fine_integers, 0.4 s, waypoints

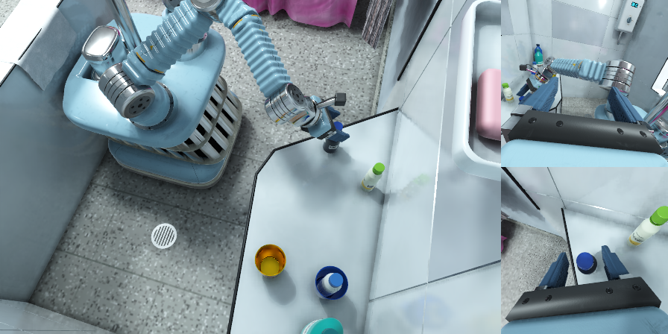R 639 -135 121, 60 35 -71, 51 -86 0, 63. L 404 110 367, -17 -98 -7, -99 17 0, 94. Camera 585 -676 955, -15 39 -91, 96 29 -3
63899,-13478,12105,-26419,-7234,-10798,6253,40361,11012,36667,11311,-13356,10508,9400

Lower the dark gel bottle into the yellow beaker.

63889,-13458,12106,-26418,-7238,-10808,2253,40330,10969,36665,11311,-13370,10510,9400
